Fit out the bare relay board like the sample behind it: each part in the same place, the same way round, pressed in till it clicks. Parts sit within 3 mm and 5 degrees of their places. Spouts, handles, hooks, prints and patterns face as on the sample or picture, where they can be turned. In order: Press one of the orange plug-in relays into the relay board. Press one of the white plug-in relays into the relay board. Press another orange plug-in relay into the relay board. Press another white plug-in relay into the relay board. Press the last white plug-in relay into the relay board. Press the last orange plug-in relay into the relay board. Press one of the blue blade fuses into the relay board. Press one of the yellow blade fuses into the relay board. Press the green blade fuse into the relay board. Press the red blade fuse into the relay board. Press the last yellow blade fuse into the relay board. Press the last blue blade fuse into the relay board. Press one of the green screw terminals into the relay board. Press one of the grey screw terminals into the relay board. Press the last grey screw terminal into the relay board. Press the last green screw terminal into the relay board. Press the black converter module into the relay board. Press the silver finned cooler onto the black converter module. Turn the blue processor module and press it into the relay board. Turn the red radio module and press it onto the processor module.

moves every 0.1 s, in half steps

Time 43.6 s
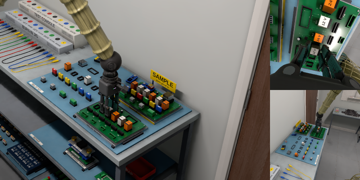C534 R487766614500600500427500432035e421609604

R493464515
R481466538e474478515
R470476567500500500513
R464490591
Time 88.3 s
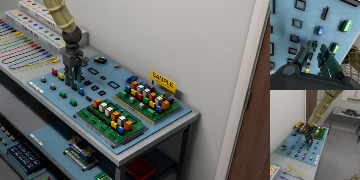C534 R442769669500600500428500431029e394606636

R501530502
R500518500
R499510498500500500500
hold
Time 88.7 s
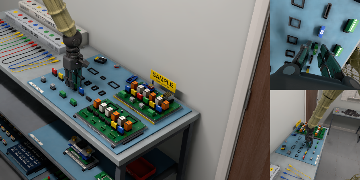C534 R443773669500600500428500431029e396609638

hold
R498500501500500500471
hold
hold
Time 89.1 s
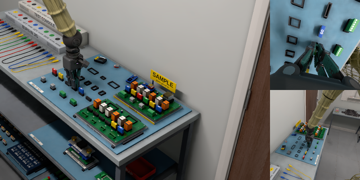C534 R442773669500600500428500431008e396609638

hold
R500496500
R500478500
R500458500
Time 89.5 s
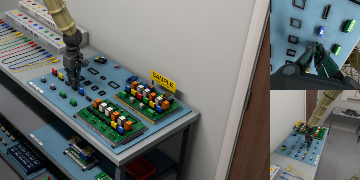C534 R443770669500600500428500431008e395608637

R502438495
R508432487
R520446466
R534466444
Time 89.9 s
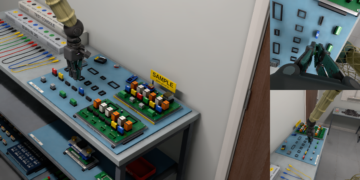C534 R446757664501600500428501431008e391599631

R548484424
R555496413
R556500411e552496437
R556500411
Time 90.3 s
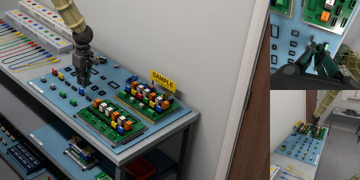C534 R458756645500600500428500431008e400597618

R555500409
R555500409
R554500411
R554500411
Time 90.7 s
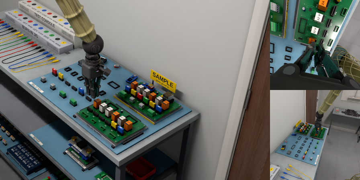C534 R468756628500600500428500431008e410597605

R556500411
R554500411
R551502415
R546504425
